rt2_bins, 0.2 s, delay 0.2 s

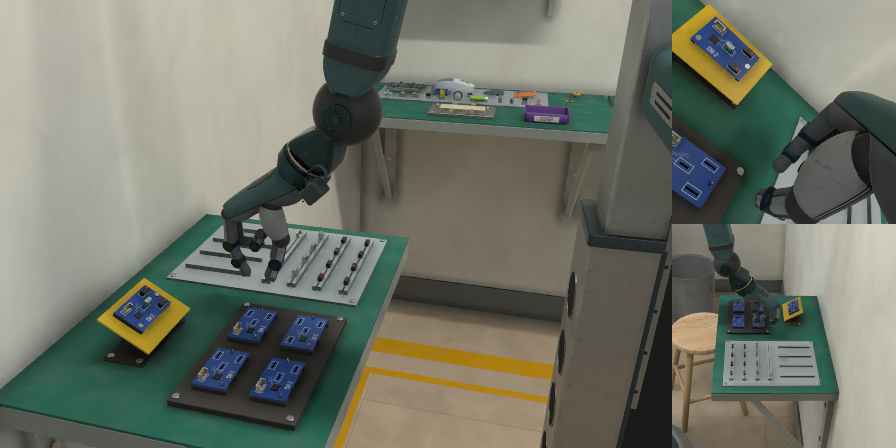R 26 -525 48, -1 0 -100, -7 -100 0, 9, tips 15 29 125, 15 64 125, 7 44 74. Base. Camera 685 -256 427, -88 -23 -41, -25 97 0

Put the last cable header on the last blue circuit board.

0 128 128 128 128 128 128 231 128 128 128 128 128 128 128 128 128 83 128 128
